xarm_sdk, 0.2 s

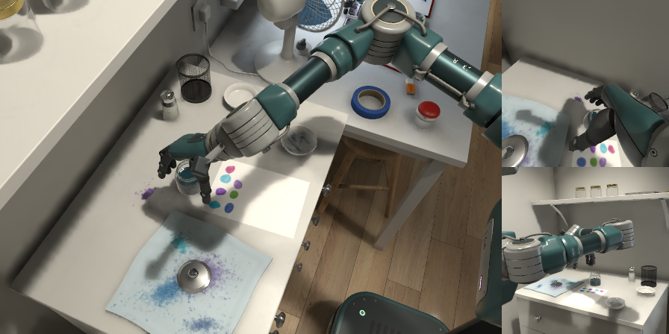R 634 34 117, 6 26 -96, 98 -20 0, 90, tips 15 -6 125, 21 99 126, 4 99 125, -13 99 121, -28 99 105. Camera 372 377 816, 19 -52 -84, -92 -38 3
arm.set_servo_cartesian([633.6, 33.9, 117.0, 179.9, -15.3, 78.2])
arm.set_gripper_position(797)
arm.move_thumb(15.0, -5.8, 124.5)
arm.move_index(21.3, 99.4, 125.6)
arm.move_middle(4.0, 99.0, 125.3)
arm.move_ring(-12.6, 99.5, 121.3)
arm.move_little(-27.6, 98.9, 105.2)

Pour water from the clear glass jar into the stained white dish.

arm.set_servo_cartesian([654.4, -5.1, 112.8, 180.1, -18.9, 75.1])
arm.set_gripper_position(798)
arm.move_thumb(15.1, -6.3, 124.7)
arm.move_index(21.2, 99.3, 125.7)
arm.move_middle(4.0, 98.9, 125.4)
arm.move_ring(-12.5, 98.9, 121.1)
arm.move_little(-27.6, 99.2, 105.6)
